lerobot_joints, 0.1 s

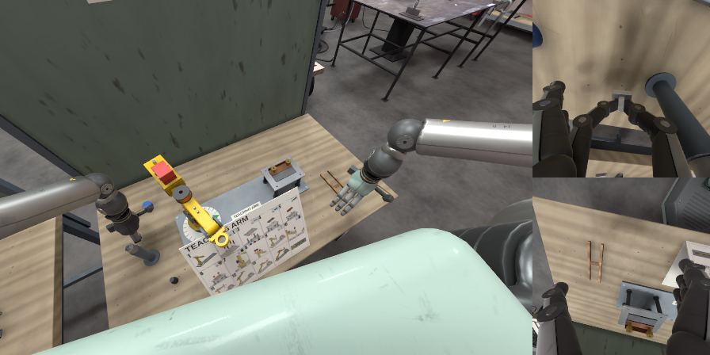R joints 102 83 -127 125 -64 -22 8, 376 -421 216, 15 -8 -99, -48 87 -14, 126, tips 0 -86 138, 23 85 140, 0 85 140, -23 84 140. L joints 74 43 -117 73 -61 -8 147, 501 408 64, -8 19 -98, -92 -40 0, 0, tips 0 9 143, 23 -84 143, 0 -6 145, -23 -87 141. Torso joints 933. Base. Camera 123 -21 836, 54 -16 -83, -28 -96 0
{"right_j1.pos": 102.0, "right_j2.pos": 83.5, "right_j3.pos": -127.1, "right_j4.pos": 125.5, "right_j5.pos": -64.0, "right_j6.pos": -22.3, "right_j7.pos": 8.3, "right_grip.pos": 100, "right_thumb_x.pos": 0.0, "right_thumb_y.pos": -86.3, "right_thumb_z.pos": 138.3, "right_index_x.pos": 23.0, "right_index_y.pos": 84.8, "right_index_z.pos": 140.3, "right_middle_x.pos": 0.0, "right_middle_y.pos": 84.9, "right_middle_z.pos": 140.1, "right_ring_x.pos": -23.0, "right_ring_y.pos": 84.5, "right_ring_z.pos": 140.2, "left_j1.pos": 74.3, "left_j2.pos": 42.5, "left_j3.pos": -117.0, "left_j4.pos": 72.7, "left_j5.pos": -60.7, "left_j6.pos": -7.5, "left_j7.pos": 147.1, "left_grip.pos": 0, "left_thumb_x.pos": 0.0, "left_thumb_y.pos": 8.8, "left_thumb_z.pos": 143.5, "left_index_x.pos": 23.0, "left_index_y.pos": -84.0, "left_index_z.pos": 142.5, "left_middle_x.pos": 0.0, "left_middle_y.pos": -5.9, "left_middle_z.pos": 145.3, "left_ring_x.pos": -23.0, "left_ring_y.pos": -86.6, "left_ring_z.pos": 141.5, "t1.pos": 932.8, "forward.pos": 0.0, "left.pos": 0.0, "turn_left.pos": 0.0}

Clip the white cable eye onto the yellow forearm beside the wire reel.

{"right_j1.pos": 102.0, "right_j2.pos": 83.5, "right_j3.pos": -127.2, "right_j4.pos": 125.5, "right_j5.pos": -64.0, "right_j6.pos": -22.3, "right_j7.pos": 8.3, "right_grip.pos": 100, "right_thumb_x.pos": 0.0, "right_thumb_y.pos": -86.6, "right_thumb_z.pos": 138.2, "right_index_x.pos": 23.0, "right_index_y.pos": 85.2, "right_index_z.pos": 140.0, "right_middle_x.pos": 0.0, "right_middle_y.pos": 84.8, "right_middle_z.pos": 140.1, "right_ring_x.pos": -23.0, "right_ring_y.pos": 85.1, "right_ring_z.pos": 140.4, "left_j1.pos": 74.2, "left_j2.pos": 42.4, "left_j3.pos": -117.0, "left_j4.pos": 72.5, "left_j5.pos": -60.8, "left_j6.pos": -7.4, "left_j7.pos": 147.1, "left_grip.pos": 0, "left_thumb_x.pos": 0.0, "left_thumb_y.pos": -15.6, "left_thumb_z.pos": 129.0, "left_index_x.pos": 23.0, "left_index_y.pos": -79.9, "left_index_z.pos": 144.2, "left_middle_x.pos": 0.0, "left_middle_y.pos": 31.1, "left_middle_z.pos": 118.3, "left_ring_x.pos": -23.0, "left_ring_y.pos": -86.4, "left_ring_z.pos": 141.7, "t1.pos": 932.8, "forward.pos": -0.1, "left.pos": 0.1, "turn_left.pos": 0.0}
